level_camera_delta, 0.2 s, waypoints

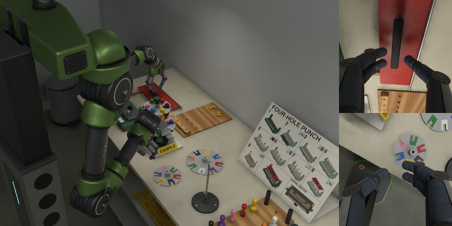R -64 1106 1248, 26 94 22, 92 -17 -36, 24, tips 0 -21 145, 12 20 146, -12 19 146. L -42 1159 1839, 0 100 0, 85 0 52, 30, tips 0 24 146, 12 -23 147, -12 -23 147. Base. Camera 2038, 1 58 81, 100 -2 0

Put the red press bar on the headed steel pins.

R500500500500500501499t500501500i500500500m500500500 L501522502500500500501t500500500i500500500m500500500 B500499500
